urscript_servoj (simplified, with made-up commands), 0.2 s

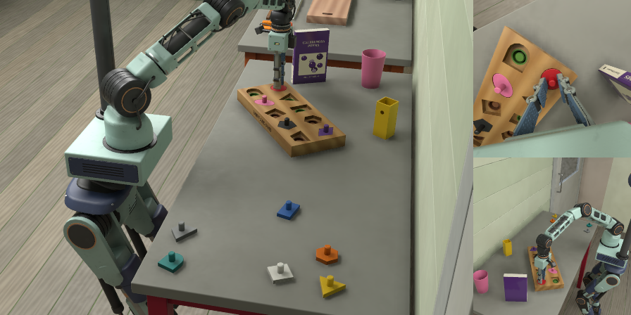R joints -45 56 33 58 -28 72 79, 355 558 972, 0 0 -100, 10 100 0, 26. Torso joints 378. Base. Camera 677 -1547 1949, -19 84 -52, 98 22 1
servoj([-0.7787, 0.9815, 0.5718, 1.0182, -0.4937, 1.2640, 1.3799])
rq_move(208)
set_torso([0.378])
set_base([0.000, 0.000, 0.0000])

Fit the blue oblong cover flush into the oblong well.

servoj([-0.7787, 0.9631, 0.5742, 1.0084, -0.4850, 1.2888, 1.3743])
